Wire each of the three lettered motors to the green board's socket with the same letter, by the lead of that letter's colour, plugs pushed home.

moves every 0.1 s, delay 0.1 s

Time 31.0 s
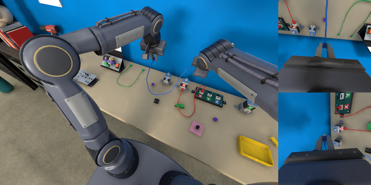C552 R573587354532571563468570437015e566532240 L519587373520590539411500545015e450535297

R513499494503509509500 L506499496
R525500490505517516500 L512499493
R535500487507525522500 L517499490
R543500485509531527500 L520499489
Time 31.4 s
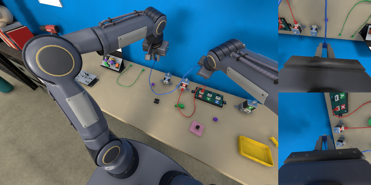C552 R581587351531573561446566448015e568532238 L522587371520590539411500545015e451535297

R547500483509535529500 L522499488501501500500
R548500483509536529500 L523499488
R547501483509537528500 L523500488
R546502483509537527500 L522501489500500499500
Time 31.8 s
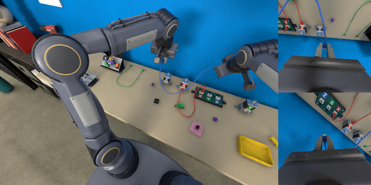C552 R600587345529578556408538495015e572532235 L532587367520590540411500546015e454535299

R543505484508534525500 L520505489
R534513487506527520500 L515515490
R525524491504521514500 L511527493501501500500
R512535495502512507500 L506539496
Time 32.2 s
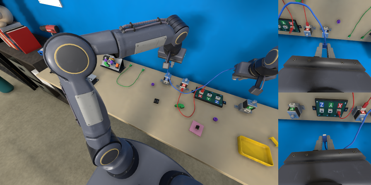C552 R617592339526582551409504540015e575533235 L539591363521589540411500546015e459535300

R504542498501505503500 L502547498
R500543499 L499549499
R500544499 L498551500
R502544501 L499550503
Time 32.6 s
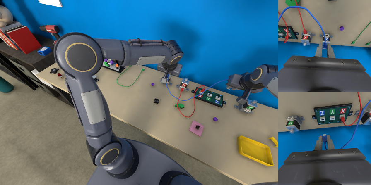C552 R619610338527582550412500547015e576534239 L541611362521589540412500547015e462536303

R503543505 L499549507
R506538508 L500543511
R508532509 L499537513
R506521507 L499523510
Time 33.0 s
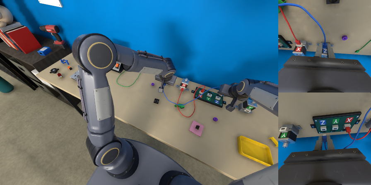C552 R621627341527582550412500547015e578537249 L541631366521589540412500547015e468539309

R503509503 L500511505
R500502500 L499503502
R500500500
L499499500
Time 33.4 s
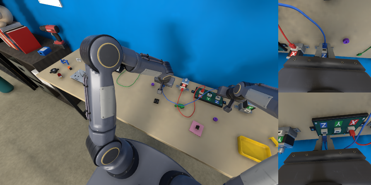C552 R623632342527582550412500547015e580540253 L541636368521589540412500547015e471541312

hold
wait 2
R499500499 L500499500
R499502499 L501499502
R499503499501500501500 L501499503499499499500
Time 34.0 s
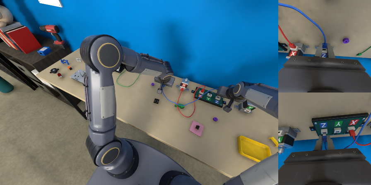C552 R623632342527582550412500547015e580540253 L541636369521589540412500547015e471541312

R500504499 L502500504
R500505499 L502500505500500500500
R499506500 L503499506
R499508499 L504498507
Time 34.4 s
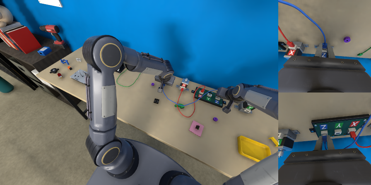C552 R623634342526582551412499547015e581541254 L542637371521589540411500546015e472542313

R499511499 L505499509
R499514499 L506499511
R499515499 L506499512
R499516499 L507499513
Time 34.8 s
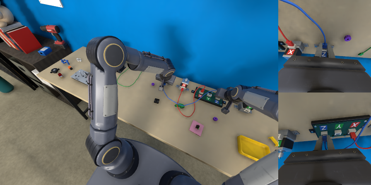C552 R624635344527580553412499547015e582541256 L543637373520590538411500546015e474544316

R499514499
hold
R499510499 L504499508
R499506499 L502499504
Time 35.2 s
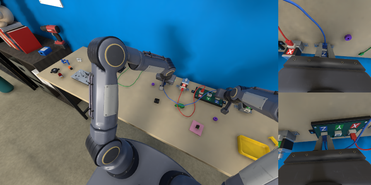C552 R624636344527580553412499547015e582541257 L544637374520590538411500546015e475544317

R499503499 L501499501
R499499499 L499499499
L499499498
hold
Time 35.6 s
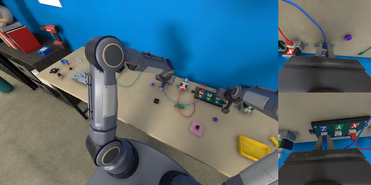C552 R623635343526582551412499547015e581541255 L543636373521590539411500546015e473543315

hold
hold
R500499499500500500515 L499499498500500500515
hold
hold
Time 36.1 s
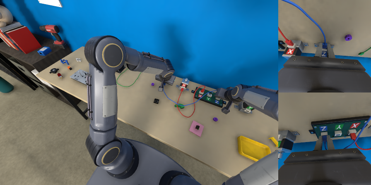C552 R623635342526582551412499547015e581541255 L543637372521589540411500546015e473543314

hold
hold
hold
R499498499 L500498500
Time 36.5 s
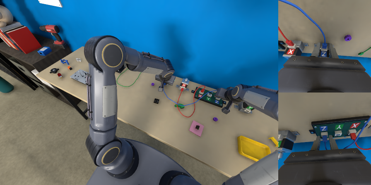C552 R623635342526582551412499547030e581541255 L542636372521589540411500546030e473543314

R497493495 L499493498
R494485489 L498485496
R489471483 L496471493501501500500
R486460482 L495460493502504501500
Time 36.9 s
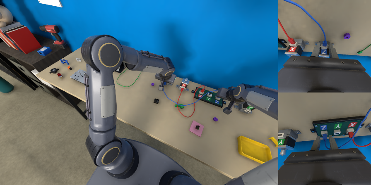C552 R621631339526582551412499547030e580539251 L542632371521589540411500546030e471542313

R482457489499500500500 L494458496504511504500
R478462499 L494463500508520508500
R472476508498499501500 L493476504512529513500
R466487511497499501500 L493486505516536516500
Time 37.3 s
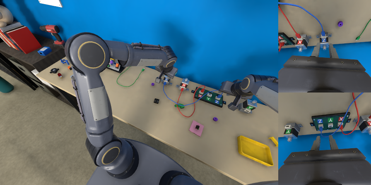C552 R613615337526583550412499547030e575534240 L540616371523587543424489564030e464538308

R462495512 L492494505518539518500
R462498512498500501500e482499512 L491497504518539519500
R462500512498500501500 L491498504519538521500
R464500513498499501500 L492498504519537521500
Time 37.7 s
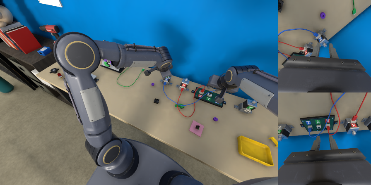C552 R598613342524585547411499546030e569533243 L537614373526582551476455586030e459538306

R467500511498499501500 L493499503517533520500
R472500508498500501500 L493499503515527517500
R480500505 L496498502511519512500
R489499503 L498499500506511507500
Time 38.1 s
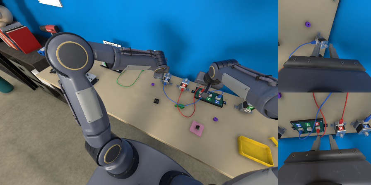C552 R585613347523587544411500546030e563534247 L534613375529576557528436571030e455537304

R496499501
hold
L499499499
hold
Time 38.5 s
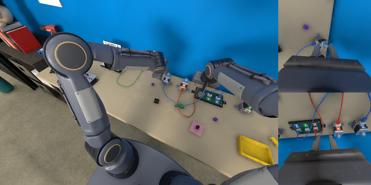C552 R583613347523587544411500546030e562534249 L534613375530576558534435568030e454537304

hold
hold
R501500498 L501499499
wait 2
R500499499 L500500499
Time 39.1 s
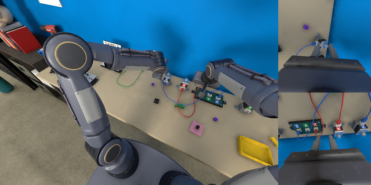C552 R583613347523587544411500546030e562534248 L534613375530576558534435568030e454537304

hold
hold
B500503500
B500512500
B500526500
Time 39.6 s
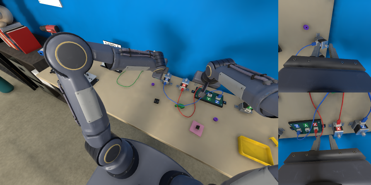C552 R583613347523587545411500546030e562534248 L534613375530576558534435568030e454537304

L497500500500500500500 B500539500
B500549501
L498499500 B500557501
B501562500
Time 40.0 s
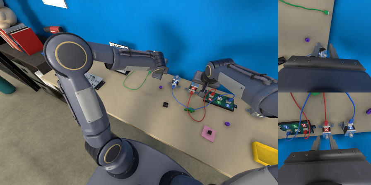C552 R583613347523587545411500546030e564534247 L533613375529576558534435568030e457537303

B501563500
B500562501
B500557501
B500549500
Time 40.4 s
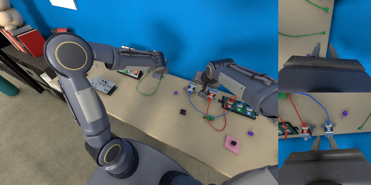C552 R584613347523587544411500546030e565534247 L534613375530576558534435568030e458537303

B500539500
B500527500
B501513500
hold
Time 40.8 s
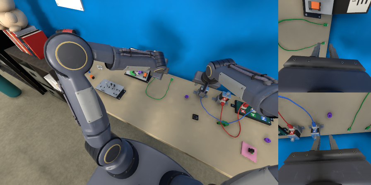C552 R584613347523587544411500546030e563534248 L534613375530576558534435568030e456537304

hold
hold
hold
hold
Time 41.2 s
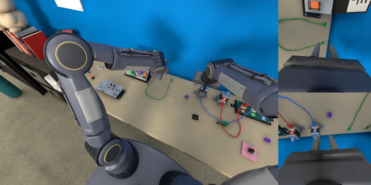C552 R583613347523587544411500546030e562534248 L534613375530576558534435568030e454537304

hold
hold
R499499503500500500523 L499499503503504503535
R497499508 L497499508506509507500
R495500516499500501500 L494499517511518513500
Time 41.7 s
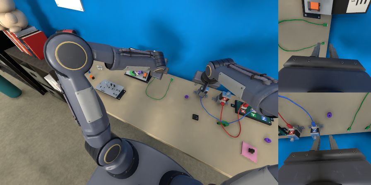C552 R583613348523587544411500546030e562534249 L534613375530575559536434566030e454537304

R494500523498499501500 L492498525515525518500
R491500528498499501500 L492498530518529522500
R487500532498500501500 L494498530521531525500
R484500535498500501500 L496497528522531527500
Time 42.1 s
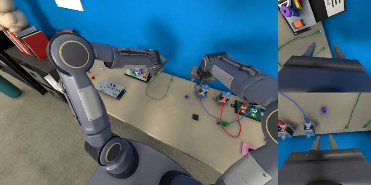C552 R581613357521588542411500545030e560537258 L531613385532571563570437535065e454539307

R480500538498499501500 L499498527523531529500
R477504539498499501500 L504502525523530529500
R475511538 L508510521521527527500
R476524532499500501500 L510523514517521522500
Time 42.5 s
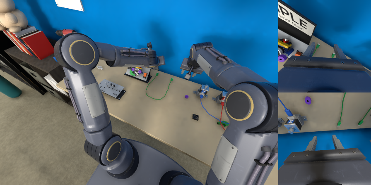C552 R573614373520590539411500545053e556546273 L531613397535563570593470480065e455541312

R477536525 L512535508513515516500
R482544516 L513544501508508509500e516520527
R487543509 L511544496503503504500e510523529
R494534503500499500500 L507534495501501501500e505520524
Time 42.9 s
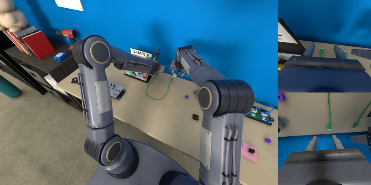C552 R563628385519591538411500545053e551557286 L535627402536558573590499456065e463547321

R498520500 L503520497e503513515
R500510498 L501510498
hold
hold
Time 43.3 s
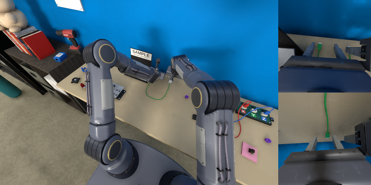C552 R561639386519591538410500544053e549561289 L537638401537558573589500455065e464553328

hold
hold
R501501500 L501501500
R502504501 L502504501
R502508502 L502508502
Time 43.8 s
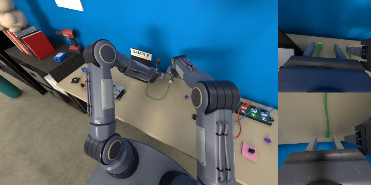C552 R562639386519591538410500544053e549561289 L537638401537558573589500455065e464553328

R502510502 L502510502
R502508500 L501508501
R501505499 L500505499
hold
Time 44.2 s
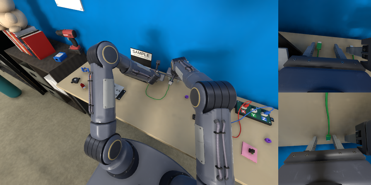C552 R563643387519591538410500544053e550563291 L538642402537558573589500455065e465556331

L500500499
L500500499500500500500
R500500499500501500460 L500500499500500500460
R500500499500501500460 L500500499500500500460
R500500499500500500460 L500500499500500500460
hold
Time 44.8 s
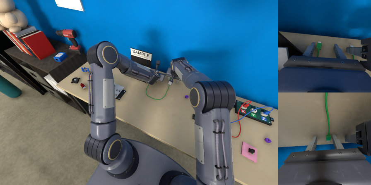C552 R563643387519591538411500545053e550563291 L538642402537557573589500455065e465557331

hold
R500500499500500500462 L500500499500500500460
L500500499500500500460
hold
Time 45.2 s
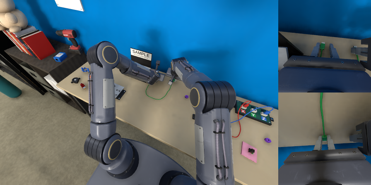C552 R563643387519591538410500545016e550563291 L538642402537557573589500455025e465557331

hold
hold
hold
hold
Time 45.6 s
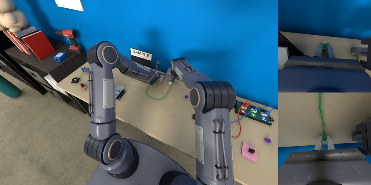C552 R563643387519591538410500545015e550563291 L538642402537557573589500455015e465557331

R500494499 L500494499
R500485499 L500485499
R500469499 L501469499500499499500
R500457498 L501457498499498498500
R501449498 L500449498496495494500
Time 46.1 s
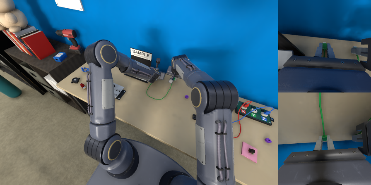C552 R562637387519591538410500545015e550562289 L538636402537557573590499456015e464553327

R502446496 L500446497492491489500
R507445490 L502445493489486484500
R514446481 L505446486487482481500
R523448470 L507450477485480479500
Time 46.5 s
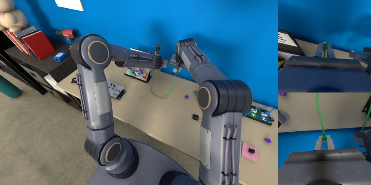C552 R564615385519591538410500545015e552556285 L538614401536559572593481469015e462543316

R529454461500501500500 L510456470484480478500
R532467456 L511468467485479479500
R534480454 L511481467485479479500
R535491454 L511492468485478479500
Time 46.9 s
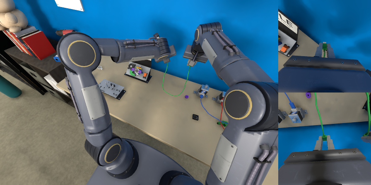C552 R574596371519590538411500545015e558544270 L542596390534564569586450503015e458539308

R534497455 L510498468485478479500
R532500456 L510501468486478480500
R532499456 L510501468486478481500
R529499460 L509500472488480484500
